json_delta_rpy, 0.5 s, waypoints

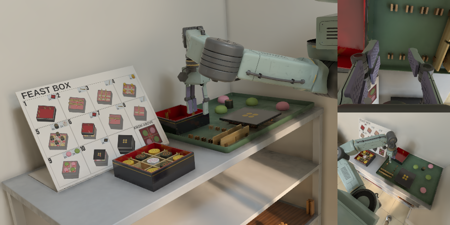R 642 107 101, 0 1 -100, -100 -8 0, 46. Base. Camera -222 1027 458, 71 -64 -28, -69 -72 -10

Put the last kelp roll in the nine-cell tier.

{"arm": {"position": {"x": 70.0, "y": -194.9, "z": 1.0}, "rotation": {"roll": -0.6, "pitch": 0.1, "yaw": 0.0}}}
